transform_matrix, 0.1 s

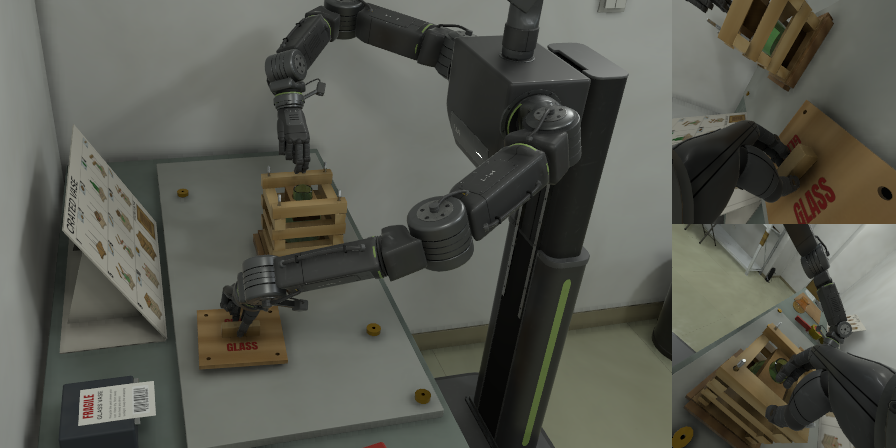R 463 -102 1056, 2 -1 -100, -1 100 -1, 29, tips 12 18 104, 20 60 105, 5 60 105, -8 34 55, -18 33 50. L 633 209 893, 26 -2 -97, 6 100 0, 13, tips 12 -25 104, 19 -51 105, 5 -51 105, -8 -34 51, -17 -33 46. Base. Camera 770 1274 1788, -24 -82 -53, -97 25 5
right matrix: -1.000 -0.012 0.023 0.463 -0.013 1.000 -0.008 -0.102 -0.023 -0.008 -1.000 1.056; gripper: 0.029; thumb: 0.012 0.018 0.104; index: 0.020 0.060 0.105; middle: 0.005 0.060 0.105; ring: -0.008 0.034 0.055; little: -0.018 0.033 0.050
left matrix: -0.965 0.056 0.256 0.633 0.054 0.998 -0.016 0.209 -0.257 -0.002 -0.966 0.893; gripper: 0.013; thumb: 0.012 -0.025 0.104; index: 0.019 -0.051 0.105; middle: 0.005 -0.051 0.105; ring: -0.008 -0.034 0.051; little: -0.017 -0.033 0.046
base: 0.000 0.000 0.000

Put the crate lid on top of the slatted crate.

right matrix: -0.990 0.142 0.019 0.459 0.142 0.990 -0.011 -0.108 -0.021 -0.008 -1.000 1.075; thumb: 0.012 0.018 0.105; middle: 0.005 0.061 0.105; ring: -0.009 0.034 0.055
left matrix: -0.966 -0.027 0.255 0.624 -0.027 1.000 0.005 0.196 -0.255 -0.002 -0.967 0.948; gripper: 0.000; thumb: 0.014 -0.043 0.098; index: 0.018 -0.041 0.102; middle: 0.005 -0.043 0.101; ring: -0.008 -0.034 0.050; little: -0.017 -0.033 0.045
